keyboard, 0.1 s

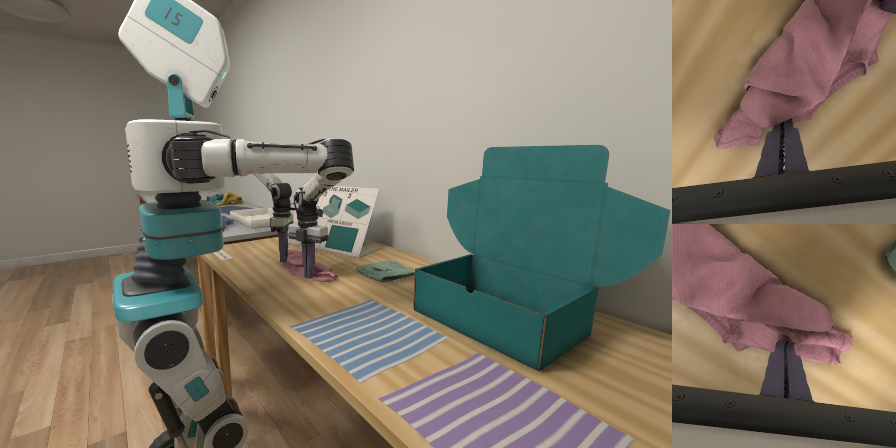R -91 390 1089, 0 100 0, 85 0 -53, 2. L -201 390 1261, 0 100 0, -18 0 -98, 3. Base. Camera 405, 0 20 98, 100 0 0

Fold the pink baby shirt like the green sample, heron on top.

R> a2 r9 s2 L> a3 r9 s2 q2 x1
